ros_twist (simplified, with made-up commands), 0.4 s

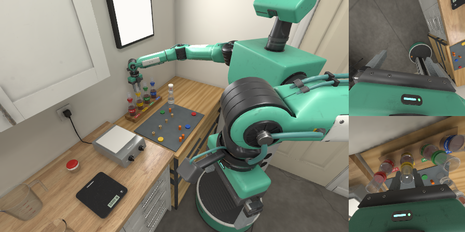R 617 -655 225, -1 0 -100, -84 -54 0, 33. L 544 449 588, 0 0 -100, 0 -100 0, 110. Base. Camera 690 583 932, -23 -74 -64, -95 30 -1

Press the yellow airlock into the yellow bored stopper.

right_twist: {linear: {x: -0.002, y: 0.001, z: 0.017}, angular: {x: 0.00, y: 0.00, z: 0.00}}
right_gripper: {position: 0.000}
left_twist: {linear: {x: -0.004, y: 0.000, z: 0.001}, angular: {x: 0.00, y: 0.00, z: 0.00}}
left_gripper: {position: 0.110}
cmd_vel: {linear: {x: 0.000, y: 0.000}, angular: {z: 0.000}}
